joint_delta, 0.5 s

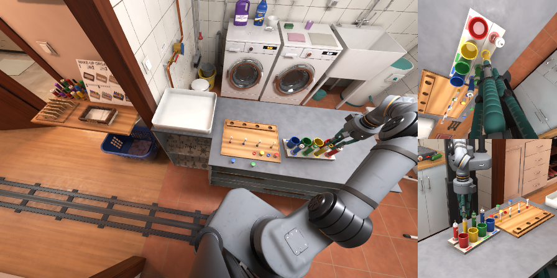R joints 29 -21 55 63 -20 73 -39, 670 -144 161, 0 0 -100, 18 -98 0, 21. Torso joints 821. Base. Camera -5 207 838, 41 29 -87, 57 -82 0

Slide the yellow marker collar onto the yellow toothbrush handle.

R502497511506507480507496 B500500500
